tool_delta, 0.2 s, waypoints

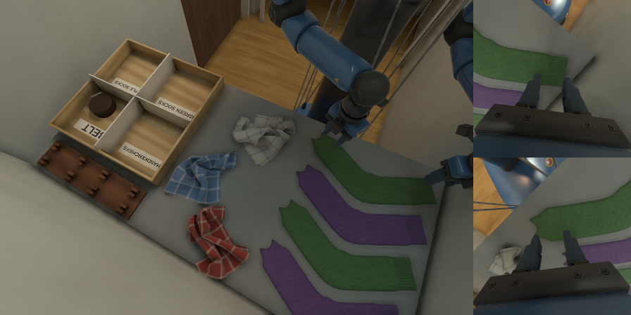R 268 651 327, 0 100 0, 55 0 -84, 41. L 531 649 185, 0 100 1, 100 0 -6, 40. Base. Camera 731, -4 93 37, 100 4 0

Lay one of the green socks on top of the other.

R502502517500500500500 L496503519500500500500 B500500500
